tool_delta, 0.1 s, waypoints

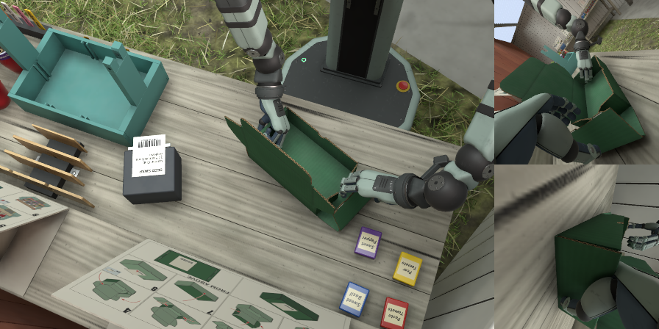R -74 1091 481, -55 69 -47, 70 7 -71, 15, tips 13 24 103, 19 51 105, 5 53 105, -10 40 52. L 138 1010 325, -21 98 2, 90 20 -40, 54, tips 13 -6 105, 18 -72 105, 4 -73 105, -11 -74 102. Base. Camera 1111, -10 93 36, 99 10 0

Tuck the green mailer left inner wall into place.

R504499506501496499486t500505499i500500500m499501500r500499499 L500501507506506517499t500500500i500500500m500500500r500500500 B500500500
